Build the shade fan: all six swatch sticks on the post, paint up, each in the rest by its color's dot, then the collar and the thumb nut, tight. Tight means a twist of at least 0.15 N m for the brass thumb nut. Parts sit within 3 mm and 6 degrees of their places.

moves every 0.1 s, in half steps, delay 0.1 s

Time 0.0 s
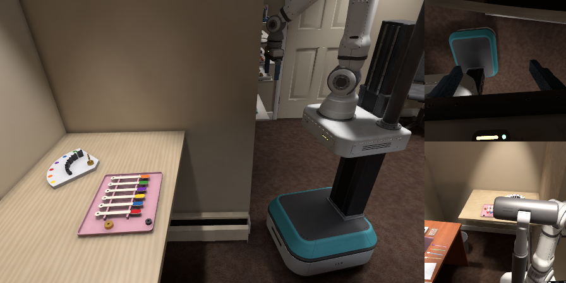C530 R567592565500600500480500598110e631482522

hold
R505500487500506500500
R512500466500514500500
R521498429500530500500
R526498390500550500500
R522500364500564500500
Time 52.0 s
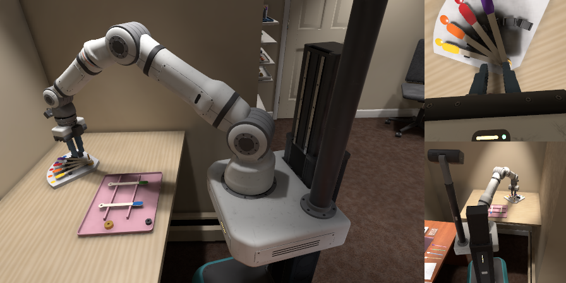C530 R369632456500600500543500590023e446523431

R575498418500614500500
R575498418501616498500
R575498418501616498500
R575500418498616499500
R575500418500618500500
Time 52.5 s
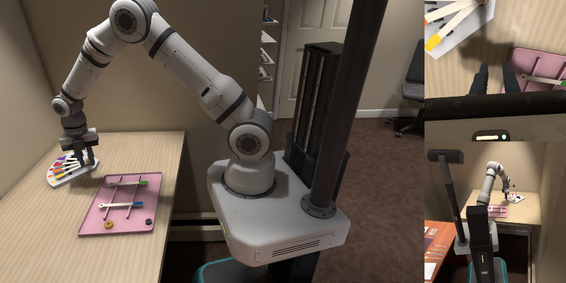C530 R388632436500600501599500514023e456509421

R575500418500618500500
R575498418500616500500
R574498420498614499500
R573498422498612499500
R563508431501598498500
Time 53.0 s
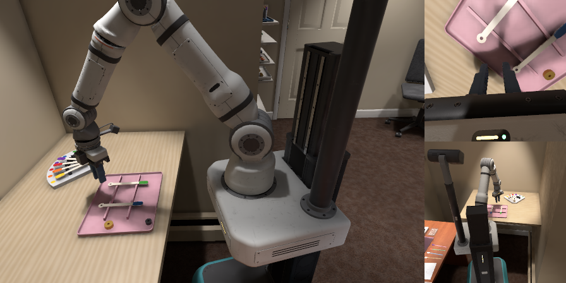C530 R407632416500600500565500424023e466500411

R550520447501578498500
R532528465500552500500
R516532483498528499500
R508524492498512499500
R501514498
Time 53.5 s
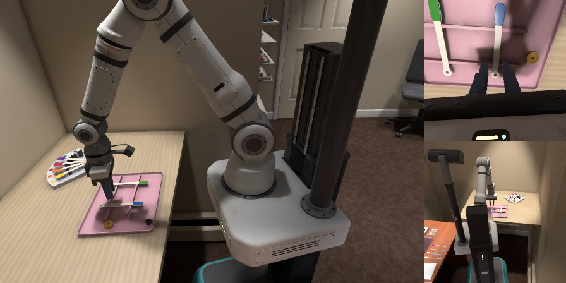C530 R416637406500600500519500402023e465500406

hold
hold
R500500500
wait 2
R500512500
R500526500
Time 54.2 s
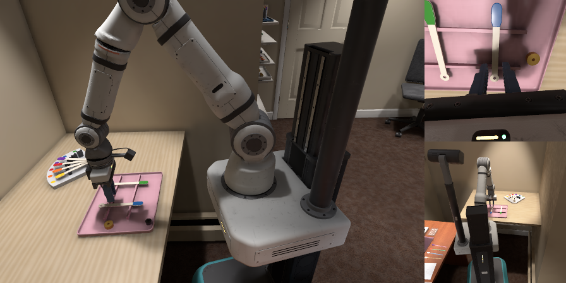C530 R416638406500600500518500402023e464501406

R500534500
R500532500
R500524500
R500518500
R500510500
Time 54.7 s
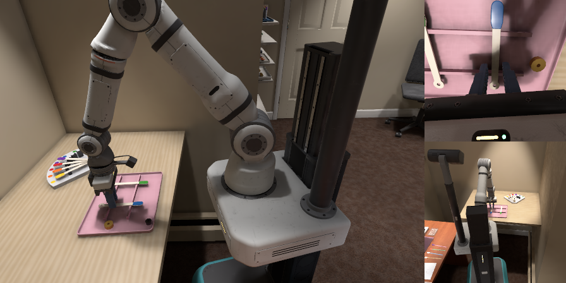C530 R416646406500600500518500402023e459505406

R500504500
hold
hold
R500500500500500500477
hold
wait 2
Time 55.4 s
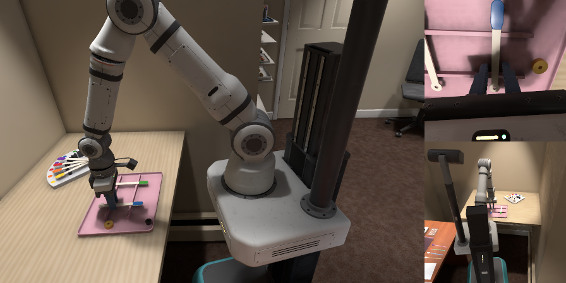C530 R416647405500600500518500402016e459506406

hold
hold
R502492501
R502480501
R498458504500496500500
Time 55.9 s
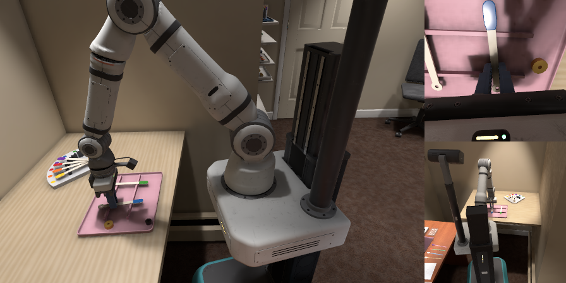C530 R416645406500600500518500402011e460504407

R492434508500490500500
R480428522500472500500
R464442541500450500500
R445468564500424500500
R429486583500402500500
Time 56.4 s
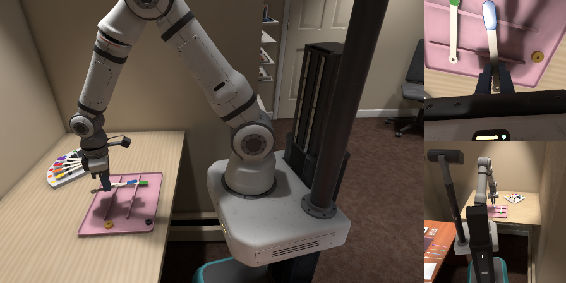C530 R409631413500600500549500413011e467500410

R420496595500388500500
R416500598500384500500
R414502599500382500500
R416500599499382502500
R416500599499380502500
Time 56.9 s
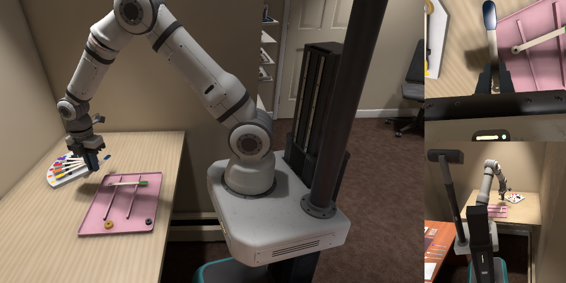C530 R388631437501600500600499494011e455510423

R416500598499380502500
R417502596501382503500
R418502594501386503500
R429500583502400501500
R445500566500420500500
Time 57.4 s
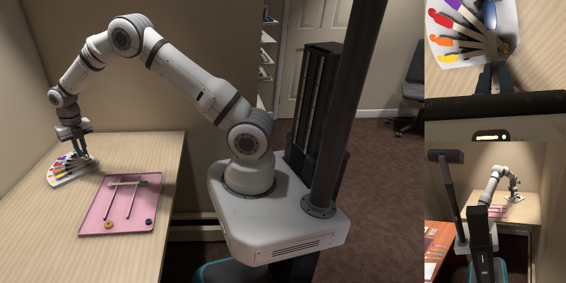C530 R368631461500600500560500580011e445527435

R463506543500446500500
R480512522499470502500
R492514510
R499510502
R500504500502500501500
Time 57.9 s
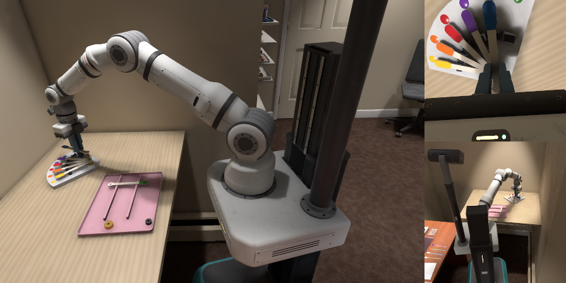C530 R363633467500600500538500593011e441534438

hold
hold
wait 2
R502502501
R502506501
R502510501
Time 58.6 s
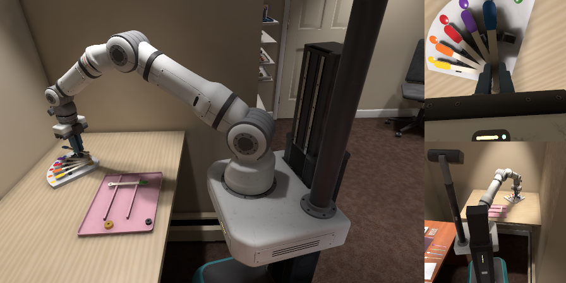C530 R363634467500600500538500593011e441534438

R500510500
R500510500
R500510500
R500512500
R500512500
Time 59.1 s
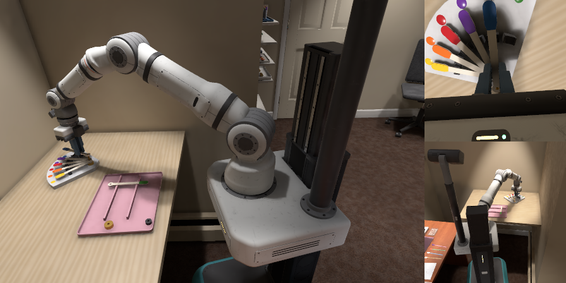C530 R363637467500600500538500593011e440536438

R500510500
R500510500
R500510500
R500510500
R500510500
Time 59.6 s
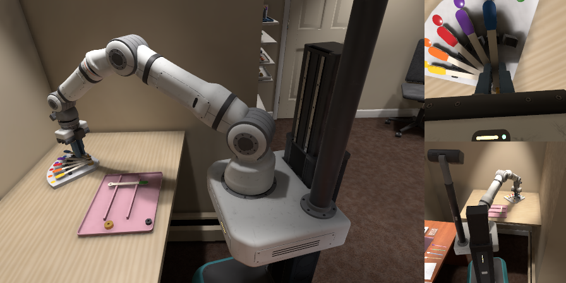C530 R363640467500600500538500593011e440537439

R502510501
hold
hold
hold
R500500500500500500510
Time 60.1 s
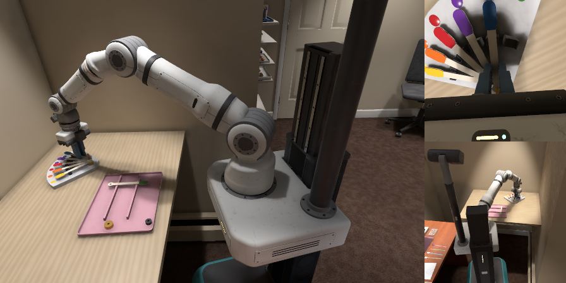C530 R363641467500600500538500593011e439538439

R501500498500500500508
hold
hold
R500500500
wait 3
R500492500
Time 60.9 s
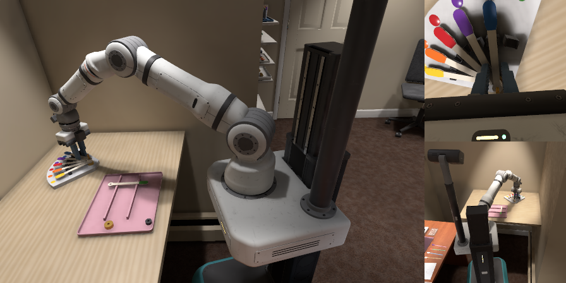C530 R363641467500600500538500593019e439538439

R500478500
R503462499500504500500
R509450495500510500503
R519458486500528500500
R534476475500552500500
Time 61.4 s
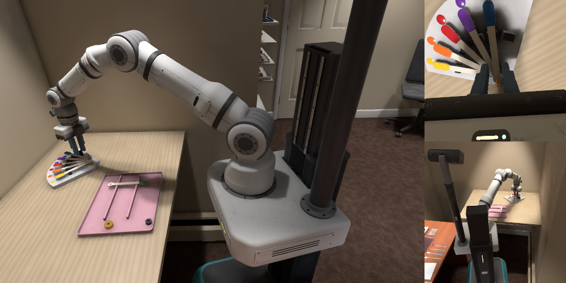C530 R365633466500600500545500589022e442532437

R554492464500580500500
R569498453500604500500
R579498446500616500500
R582498443498622499500
R581498445498622499500
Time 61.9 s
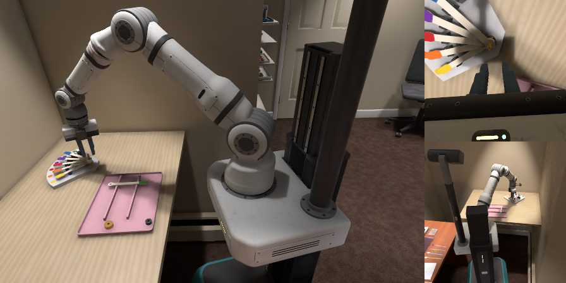C530 R381632454499600500597501523022e452517431

R581498445501624498500
R579500444501622498500
R580500442500622500500
R581500445500622500500
R579498446498620499500
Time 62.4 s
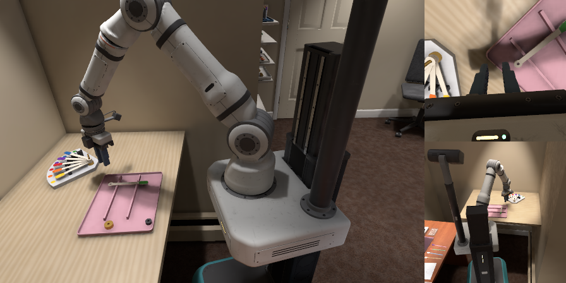C530 R402632440499600500567501426022e462504424

R570504451498606499500
R557516461501586498500
R539528475501558498500
R519532486500532500500
R509528495498514499500
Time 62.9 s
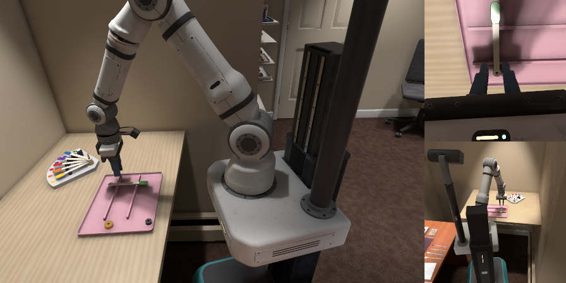C530 R414636432500600500508500400022e466501420

R503516499
hold
hold
hold
R500512500
R500526500
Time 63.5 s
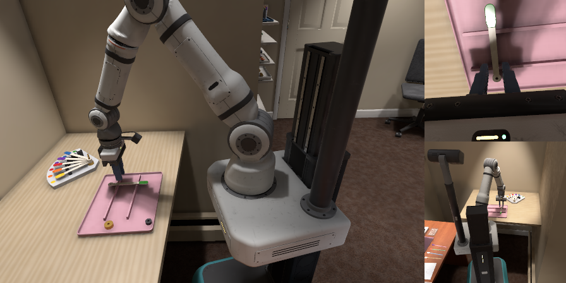C530 R415639432500600500506500400022e464503421

R500534500
R499532502
R500524500
R500518500
R500510500
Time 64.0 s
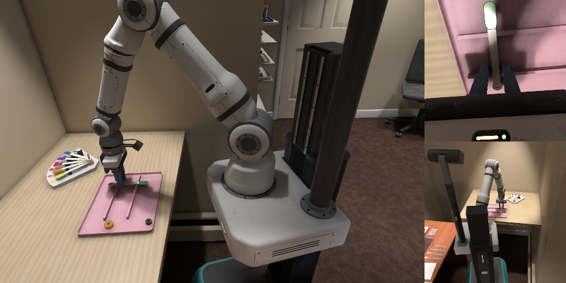C530 R414646432500600500506500400022e459507422

hold
hold
R500500500
hold
hold
R500500500500500500478
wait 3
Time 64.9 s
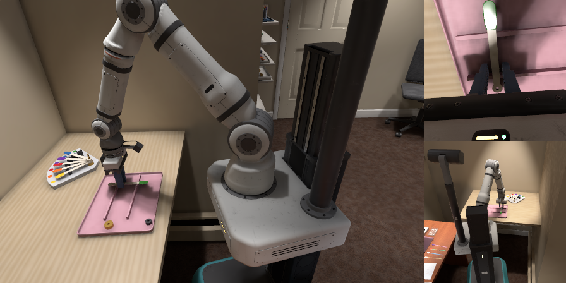C530 R414647432500600500506500400016e459507422

hold
hold
R500492500
R500480500
R499460502502496501500
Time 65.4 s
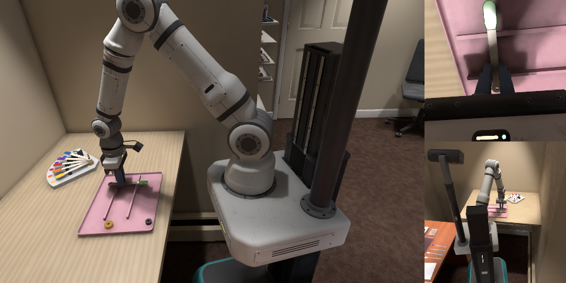C530 R414645432500600500506500400011e460506422

R496438505500492500500
R485430511500478500500
R469440524500458500500
R450464538500432500500
R434484551498410499500
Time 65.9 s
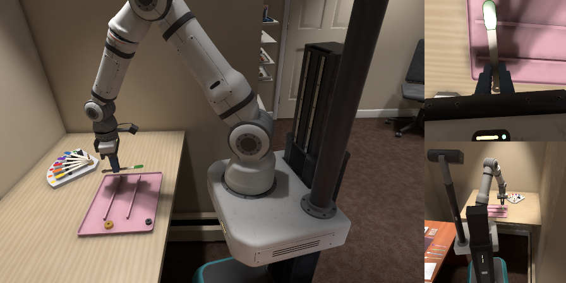C530 R408631436500600500534500406011e466501422

R424496557500398500500
R418500562500390500500
R418500562500388500500
R418500563499386502500
R418500563499386502500
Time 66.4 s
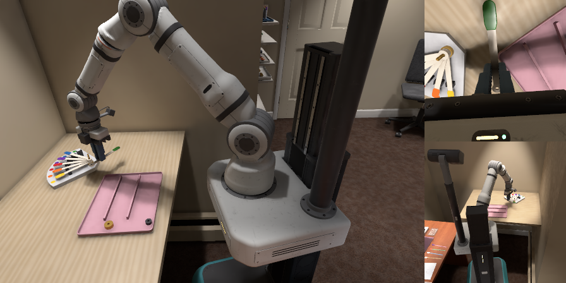C530 R388631451501600500596499472011e455512430

R418500563499388502500
R420500562500390500500
R424502559499394502500
R434500551501406503500
R449502540501428503500
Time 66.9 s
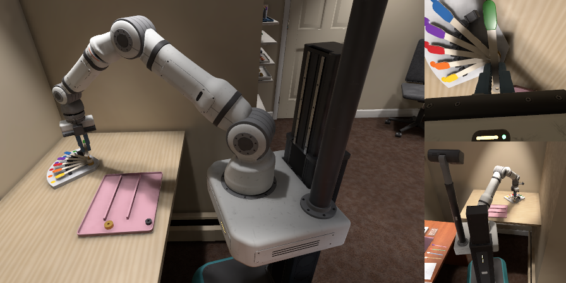C530 R369631466500600499580500560011e445528438

R466506525502452501500
R483514515500474500500
R493514506
R500510500
hold
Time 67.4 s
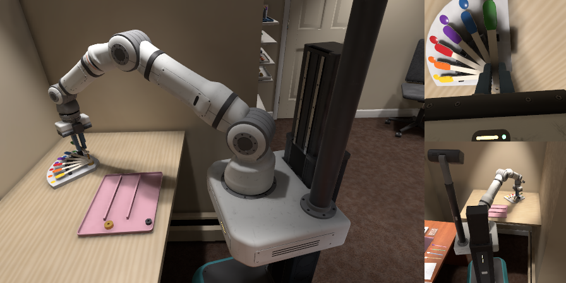C530 R364634470500600500564500576011e442534440

R500500500
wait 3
R502502501
R502504501500498500500
R502508501
R502510501
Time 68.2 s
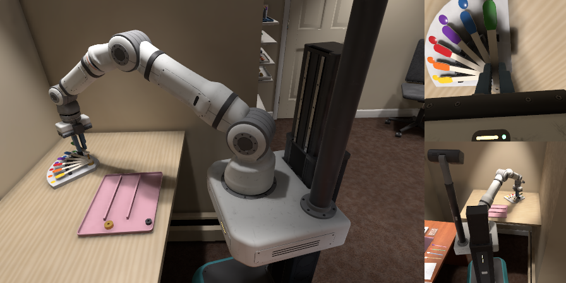C530 R364634470500600500564500577011e442534440

R502512501
R502512501
R500512500
R500510500
R500510500
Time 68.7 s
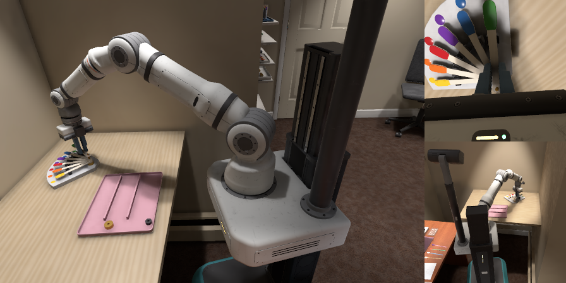C530 R364637470500600500564500577011e441536440

R500510500
R500512500
R500510500
R500508500
hold
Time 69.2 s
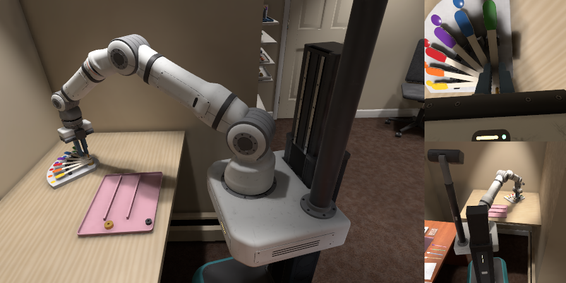C530 R364640470500600500564500577011e440537440

hold
hold
R500500500500500500510
R500500500500500500508
hold
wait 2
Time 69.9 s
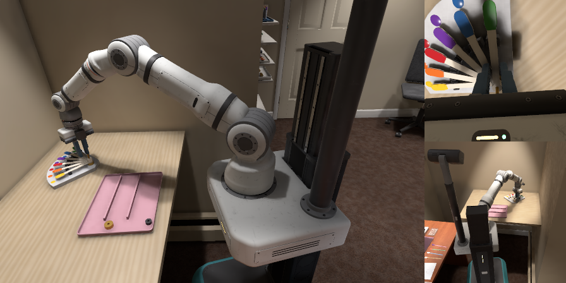C530 R364640470500600500564500577019e440537440

hold
R503492499
R503480499
R503464497500500500509
R507456494
R519462480500496500500
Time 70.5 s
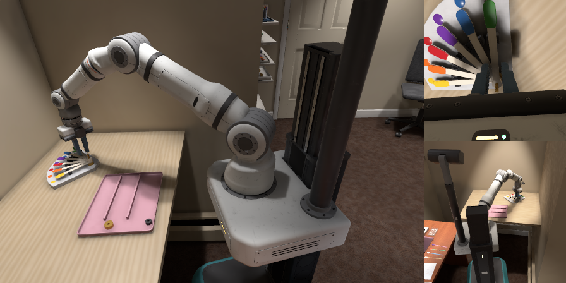C530 R365636470500600500564500577024e442533439

R538478461500490500500
R561492441500482500500
R580498421500478500500
R594498409500476500500
R599498402500474500500
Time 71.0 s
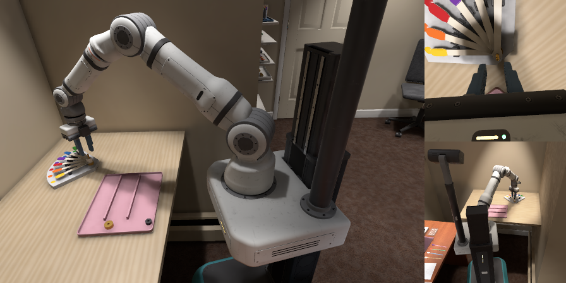C530 R378632456500600500554500584028e451517431

R601498403498472499500
R601498401499472497500
R601498401499474497500
R600500400500474500500
R600500400500474500500
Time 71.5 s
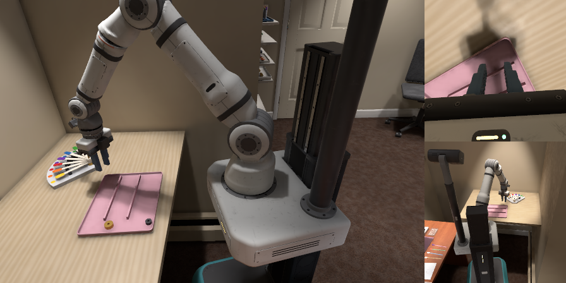C530 R404632432500600500533500594028e465502418

R601500401498472499500
R601498403499472497500
R601498403499474497500
R597504402498474499500
R595514405498474499500
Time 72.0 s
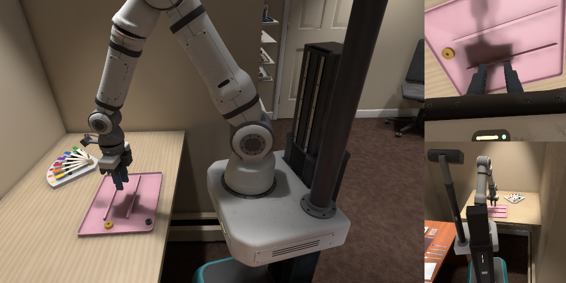C530 R429632407500600500510500599028e478493406

R584532418500478500500
R566554434500482500500
R542562457498488499500
R521552476499494497500
R508530490
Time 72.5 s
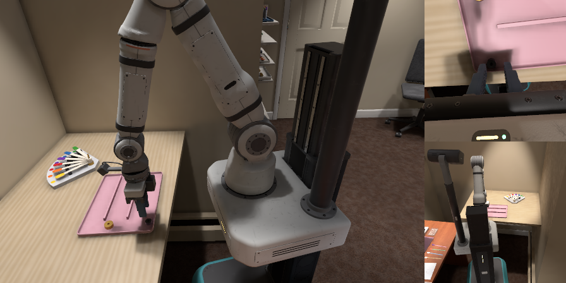C530 R446642391500600500494500600028e473496396

R502514496
hold
hold
R500500500
hold
